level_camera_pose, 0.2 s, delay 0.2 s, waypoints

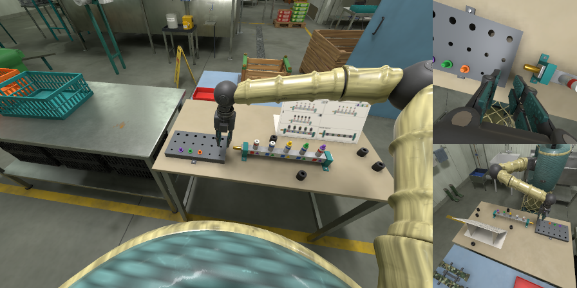R 33 531 502, 0 100 0, 99 0 -15, 28. Base. Camera 619, 0 74 67, 100 0 0
R508633375500600500599500485028 B500500500

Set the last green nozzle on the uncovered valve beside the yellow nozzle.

R475639376500600500599500485028
